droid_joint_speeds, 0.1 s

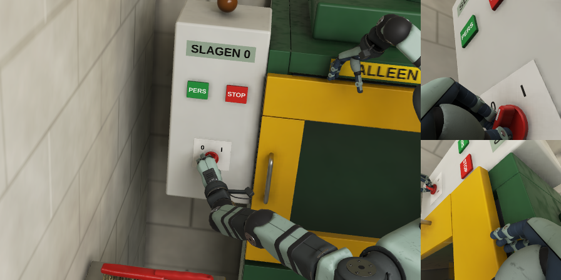R joints 163 10 40 55 77 -52 -55, 504 -203 1406, 0 0 -100, 100 0 0, 81, tips 13 -10 103, 18 89 104, 3 90 105, -11 90 102. L joints 89 -3 22 34 -32 44 -12, 782 0 1101, 78 -58 -23, -44 -25 -87, 4, tips 14 -28 104, 14 -46 106, 3 -43 104, -10 -39 102. Torso joints 773. Camera -554 1202 2073, 67 -60 -45, -64 -77 8

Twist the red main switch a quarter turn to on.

[0.00, 0.00, 0.00, 0.00, 0.00, 0.00, 0.00, 0.00, 0.000, 0.000, 0.000, 0.000, 0.000, 0.000, 0.000, 0.000, 0.000, 0.000, 0.000, 0.000, -0.01, -0.01, 0.00, -0.01, 0.01, 0.00, 0.00, 1.00, 0.000, 0.000, 0.000, 0.000, 0.000, 0.000, 0.000, 0.000, 0.000, 0.000, 0.000, 0.000, 0.000]
